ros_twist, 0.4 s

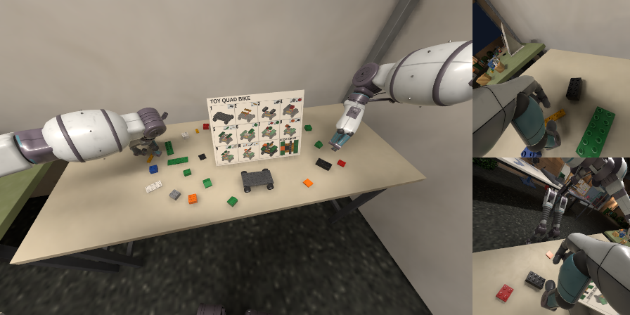R 723 -358 128, 0 0 -100, -84 54 0, 26, tips 24 26 133, 25 90 135, 9 55 93. L 661 480 21, 1 -1 -100, 1 -100 1, 19, tips 24 -31 133, 25 -86 135, 8 -54 93. Base. Head 6 51. Camera 218 9 606, 63 7 -77, 11 -99 0

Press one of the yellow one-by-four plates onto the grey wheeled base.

right_twist: {linear: {x: 0.000, y: 0.000, z: 0.000}, angular: {x: 0.00, y: 0.00, z: 0.00}}
right_gripper: {position: 0.026}
right_thumb: {thumb_x: 0.000, thumb_y: 0.000, thumb_z: 0.000}
right_index: {index_x: 0.000, index_y: 0.000, index_z: 0.000}
right_middle: {middle_x: 0.000, middle_y: 0.000, middle_z: 0.000}
left_twist: {linear: {x: -0.002, y: 0.004, z: -0.036}, angular: {x: 0.00, y: 0.00, z: 0.00}}
left_gripper: {position: 0.019}
left_thumb: {thumb_x: 0.000, thumb_y: 0.000, thumb_z: 0.000}
left_index: {index_x: 0.000, index_y: 0.000, index_z: 0.000}
left_middle: {middle_x: 0.000, middle_y: 0.000, middle_z: 0.000}
cmd_vel: {linear: {x: 0.000, y: 0.000}, angular: {z: 0.000}}
head: {pan: 0.00, tilt: 0.00}
